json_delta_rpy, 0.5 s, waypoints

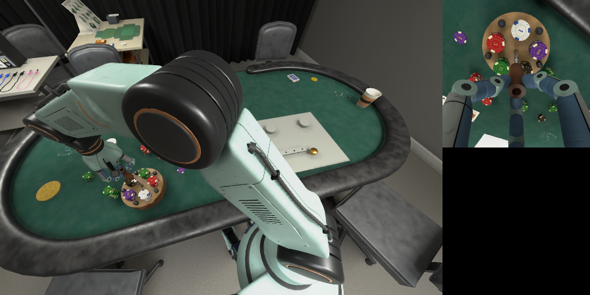R 398 396 995, 2 1 -100, 16 99 1, 16, tips 0 -16 145, 14 8 145, -13 8 145. Base. Camera 39 179 1477, 51 -25 -83, -44 -90 0

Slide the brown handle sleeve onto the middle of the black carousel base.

{"arm": {"position": {"x": -1.1, "y": -0.4, "z": -45.2}, "rotation": {"roll": 0.1, "pitch": 0.0, "yaw": 0.0}, "grip": 0.01, "thumb": {"thumb_x": 0.0, "thumb_y": 21.2, "thumb_z": -12.3}, "index": {"index_x": -28.0, "index_y": -16.0, "index_z": -20.0}, "middle": {"middle_x": 29.0, "middle_y": -17.0, "middle_z": -23.0}}, "base": {"forward": 0.1, "left": -0.1, "turn_left": 0.0}}
